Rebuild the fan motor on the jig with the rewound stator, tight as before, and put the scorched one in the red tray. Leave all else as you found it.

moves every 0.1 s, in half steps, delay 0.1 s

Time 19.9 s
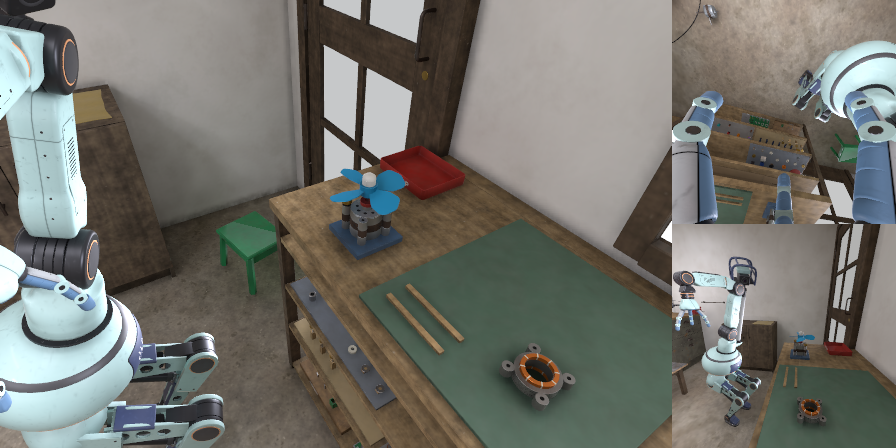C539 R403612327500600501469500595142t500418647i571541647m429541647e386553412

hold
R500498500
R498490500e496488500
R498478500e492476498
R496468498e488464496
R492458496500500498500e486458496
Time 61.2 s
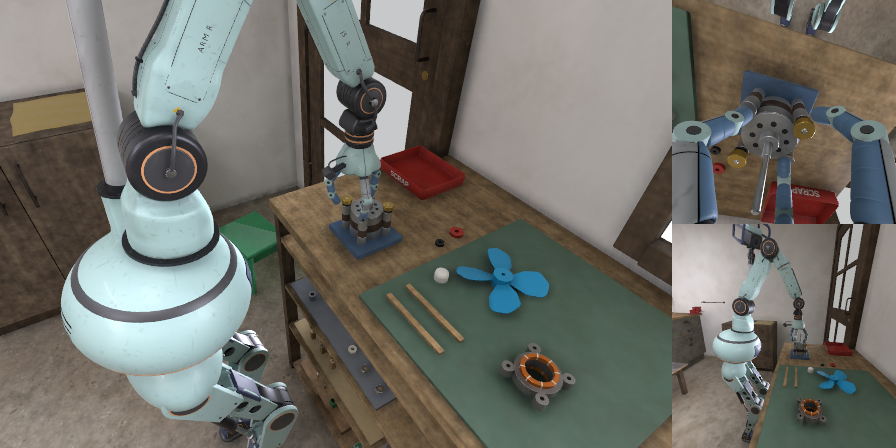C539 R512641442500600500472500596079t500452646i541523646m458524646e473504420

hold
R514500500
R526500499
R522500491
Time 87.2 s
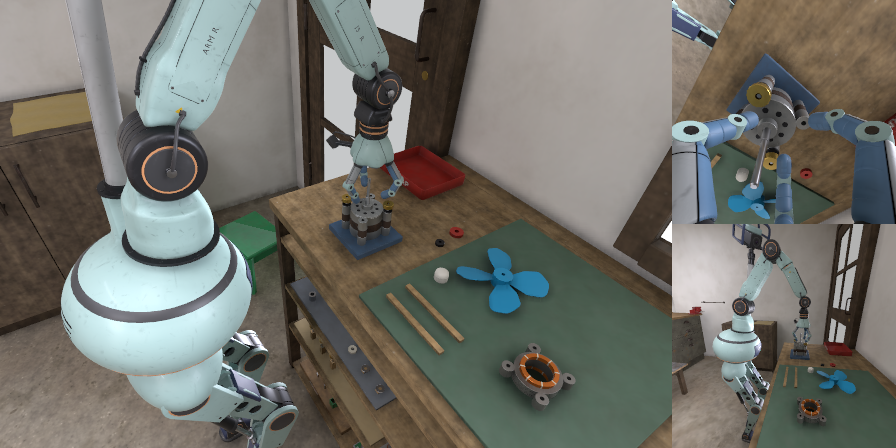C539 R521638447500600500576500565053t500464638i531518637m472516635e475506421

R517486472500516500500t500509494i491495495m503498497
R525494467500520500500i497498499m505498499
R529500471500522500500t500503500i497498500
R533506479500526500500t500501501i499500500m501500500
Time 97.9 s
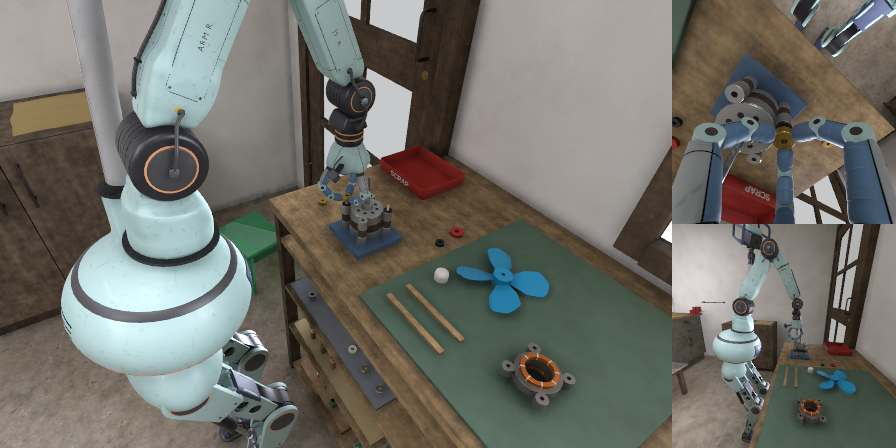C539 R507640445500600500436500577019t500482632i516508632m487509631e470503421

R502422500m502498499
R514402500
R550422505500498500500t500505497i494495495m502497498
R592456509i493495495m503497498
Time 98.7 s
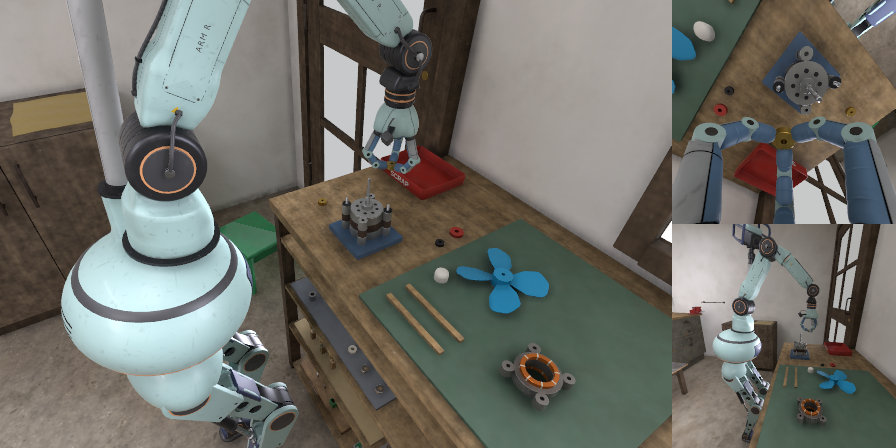C539 R541624449499600500433500574018t500482632i516508632m487508631e477506420

R616534511500498498500
R602550511500498498500
R568572506500498498500
R534590503
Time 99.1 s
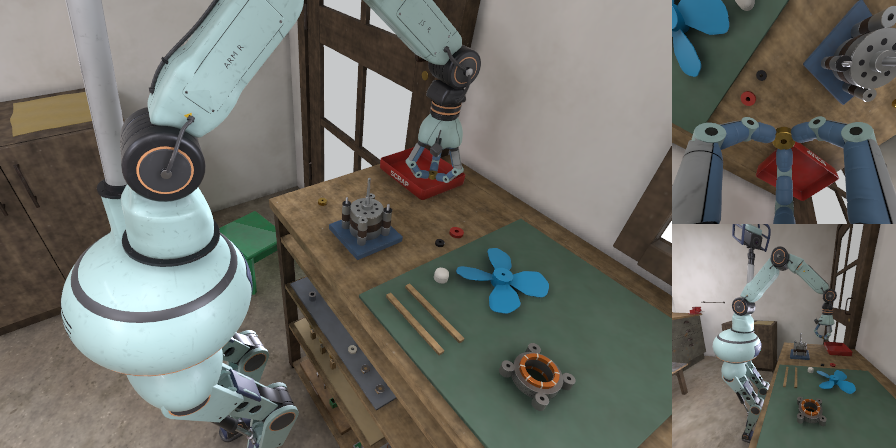C539 R559634451499600500432500574018t500482632i516508632m487508631e494521424

R512600502
R504602502
R500598502
R498592500
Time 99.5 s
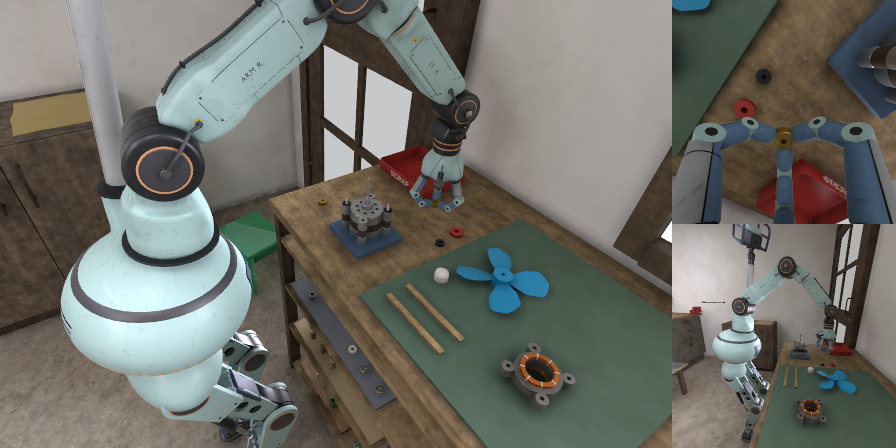C539 R561655451500600500432500574018t500482632i516508632m487508631e503532428

R498574500
R500552500
R500528500
Rt500505498i494495496m500499500
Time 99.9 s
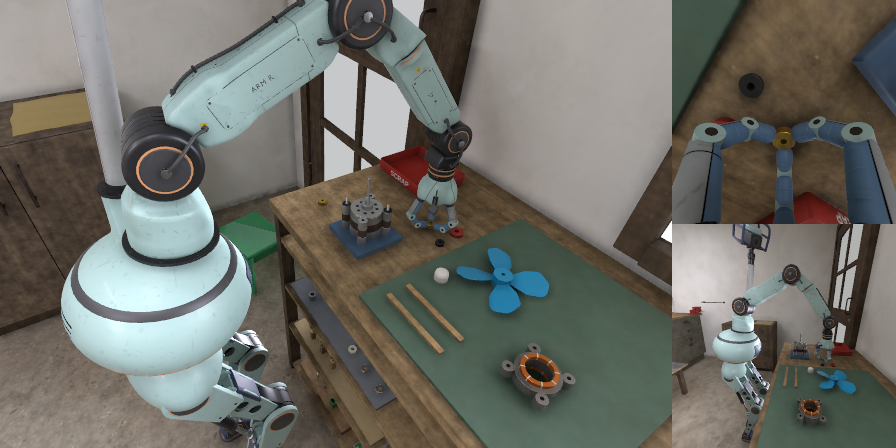C539 R561667451500600500432500574018t500482632i516508631m487508631e507540429

R498502500500498500500t500505497
Ri493494495m501498500
Rt500506497m503497499
Rt500505498i494495496m503498499
R500500500t500502499i498498499m501499499
R500498500t500499500i501501500m499501500
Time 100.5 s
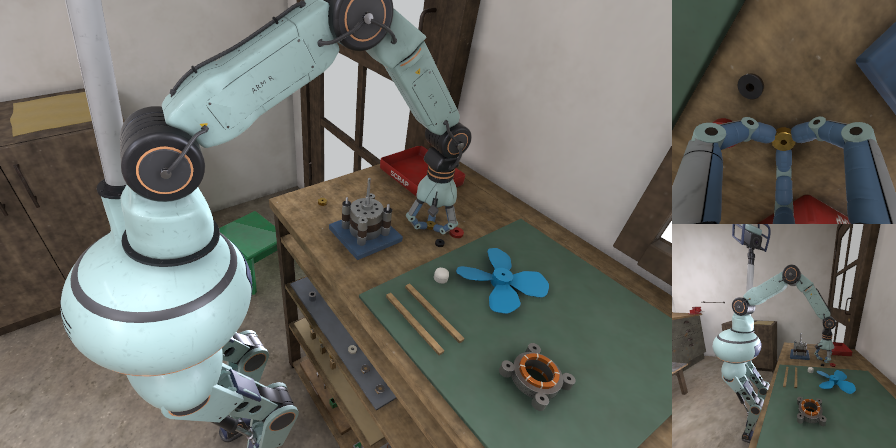C539 R560667451500600500432500573019t500482632i516508632m486508631e507540429

Rt500497500i503501500m497502500
R500494500t500495500i504502500m495503500
R500474500t500493500i506503500m493504500
R500448500t500495501i504503501m494503501
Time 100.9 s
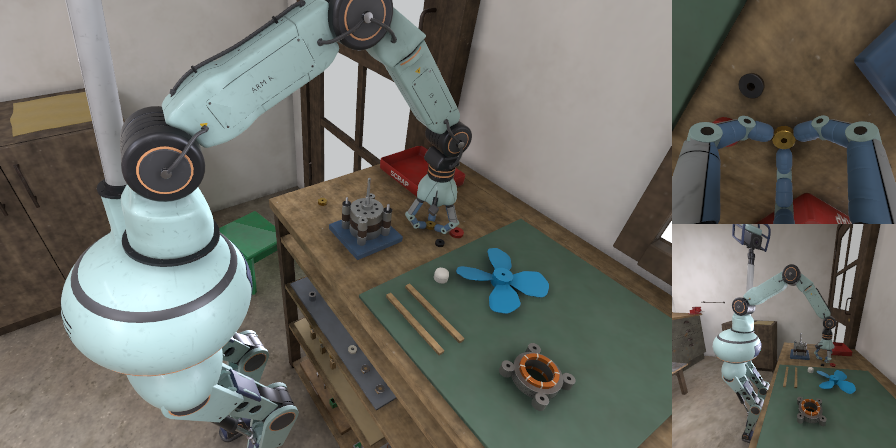C539 R560665451500600500432500573029t500476632i520511632m482511631e506538429

R500416500
R496394500
R486384496
R472390495
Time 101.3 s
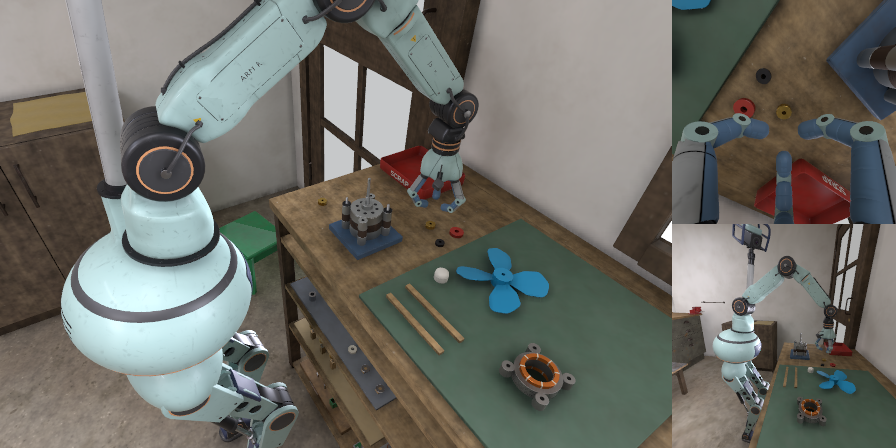C539 R558641450501600500432500573035t500473633i522512633m478513632e497525426

R444406490500498502500
R416430484500496502500
R399444479500496500500
R391450477500496500500
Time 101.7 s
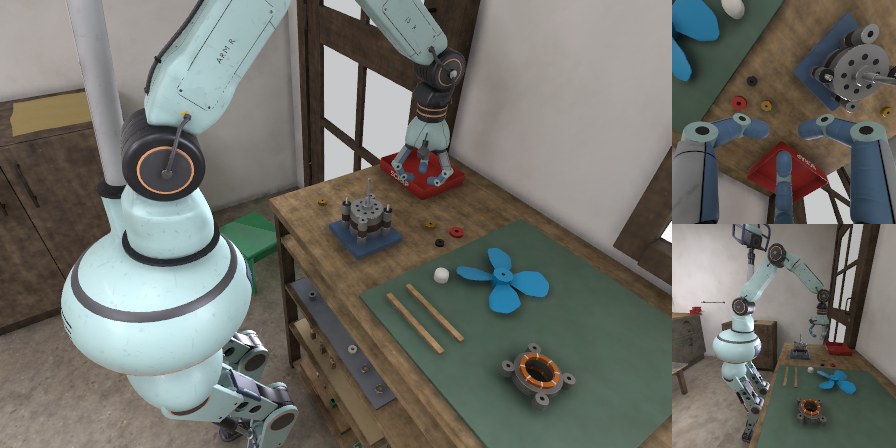C539 R543627447501600500430500572035t500473633i522512633m478513632e481509420

R391452479500496502500
R397462481
R420498484498498502500
R448538489498498502500
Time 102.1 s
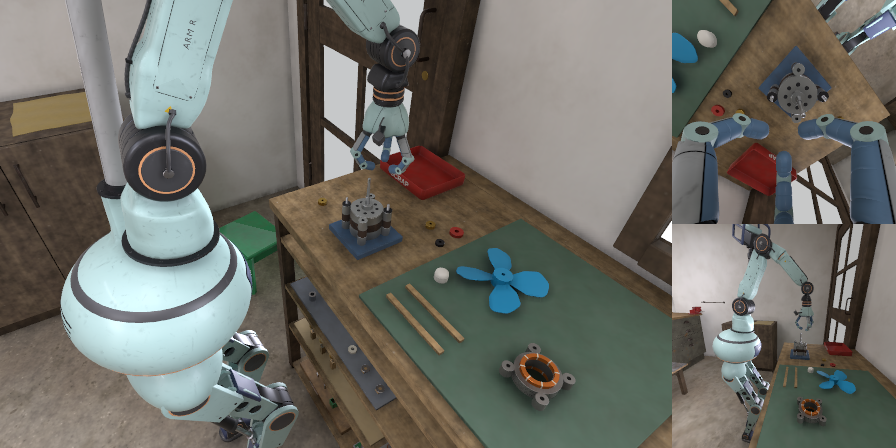C539 R521622442501600500428501570035t500473633i522512633m478513632e464499414

R474562495
R492570498
R500572500
R500570500
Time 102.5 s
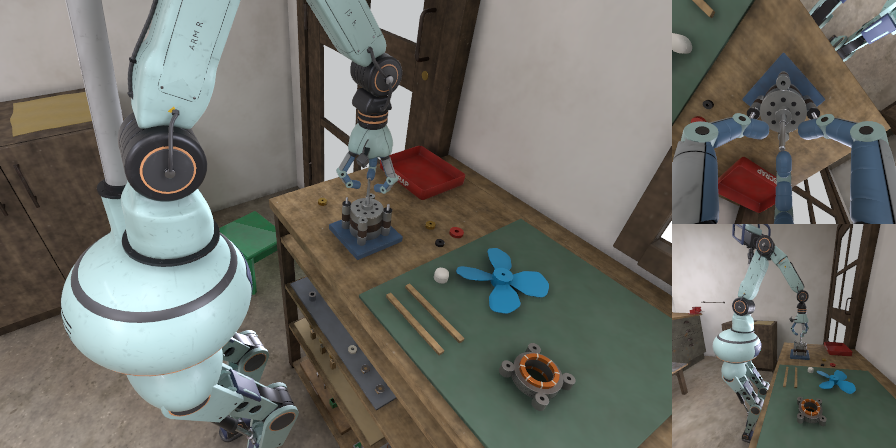C539 R519635442500600500428500570035t500473633i522512633m478513632e471503418

R500562500
R500550500
R500528500
R500508500
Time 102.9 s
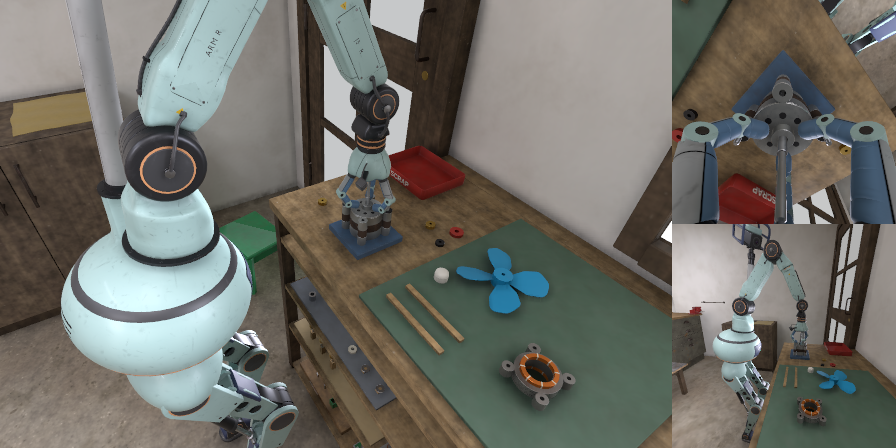C539 R519645442500600500428500570035t500473633i522512633m478513632e478508422

hold
hold
hold
Rt500514500i490494500m510494500
hold
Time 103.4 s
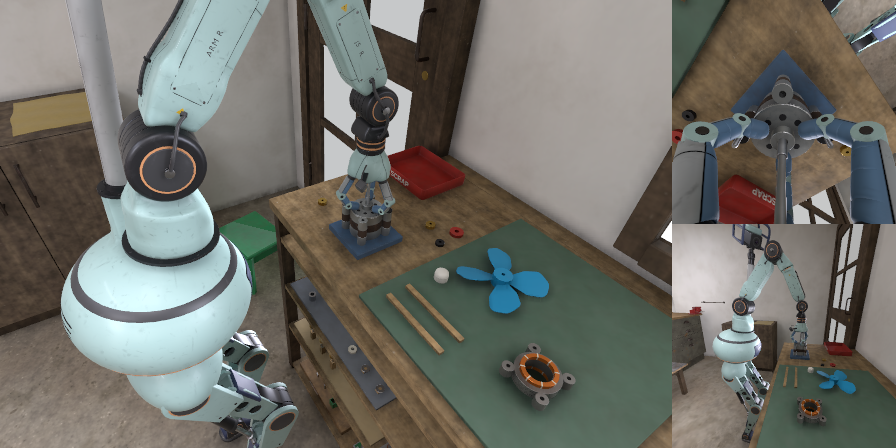C539 R519645442500600500428500570035t500474633i522512633m478513632e478508422

Ri489495500m510494500
Rt500500497i499500497m502499497
Rt500504494i494496493m507496493
Rt500508491i489493488m512493488
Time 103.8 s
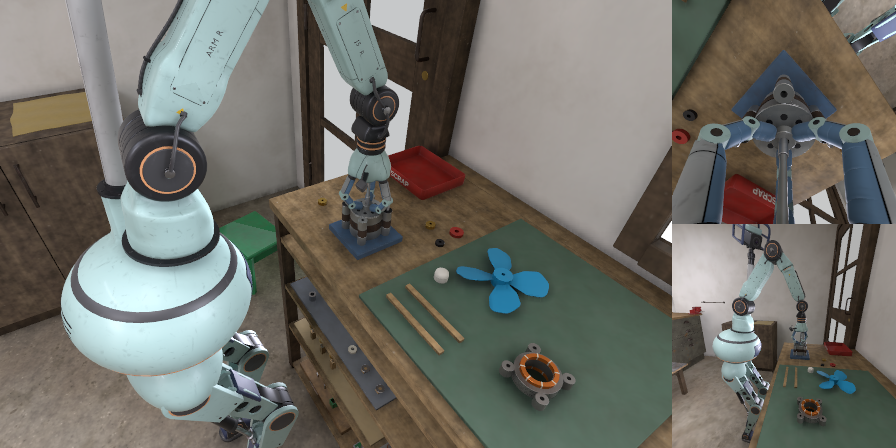C539 R519645442500600500428500570021t500481633i516509632m484510632e478508422

R500490500t500505496i493496495m508495494
R500472500m506496496
R500456500i494497496
R500446500
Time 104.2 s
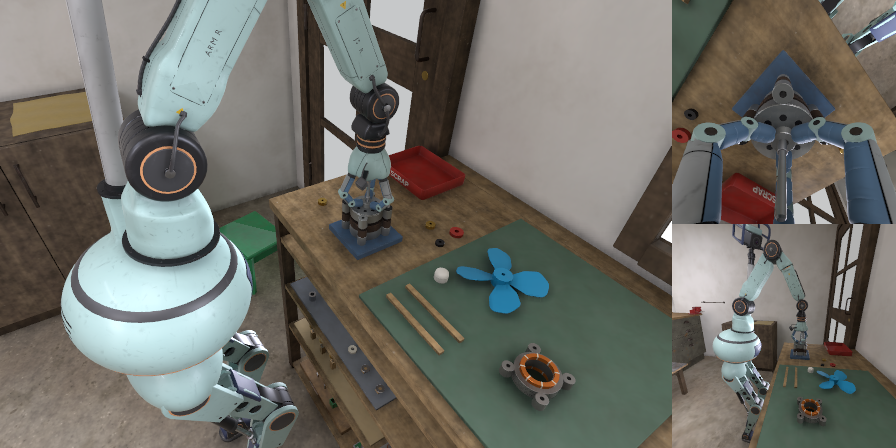C539 R519640442500600500428500570020t500481632i515508631m484509631e475505420

R500442500t500506496i493496495m508495495
R500442500t500507495i491495494m509494493
R500444500t500508495i490494493m510493492
R500444500
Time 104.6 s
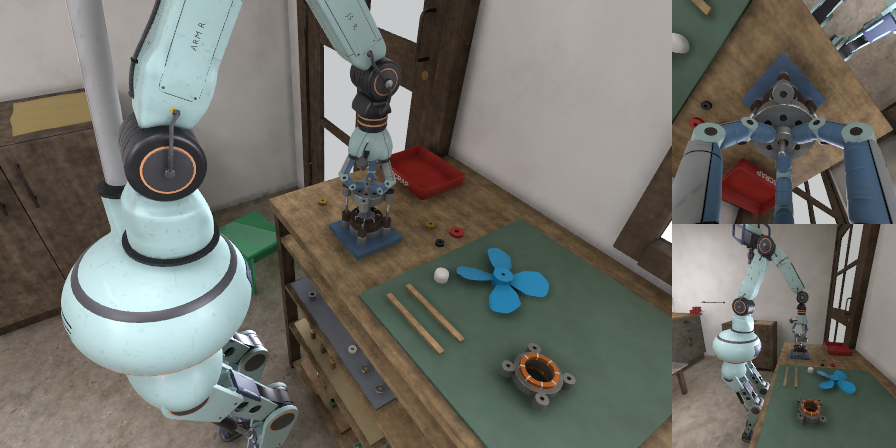C539 R519629442500600500428500570020t500481631i515508631m484509631e467500416

R500442500m510493493
R500442500
R501448518
R499464548
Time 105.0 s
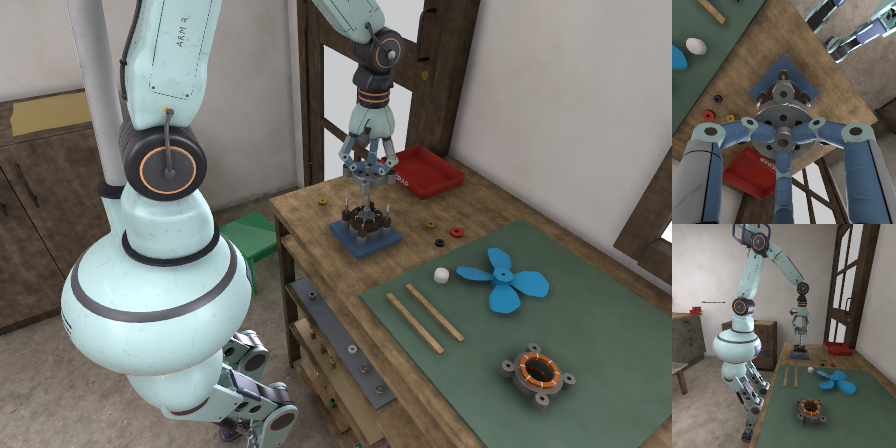C539 R519617442500600500428500570020t500481632i515508631m484509631e460497412

R498486582
R497512604
R495528616
R495532618
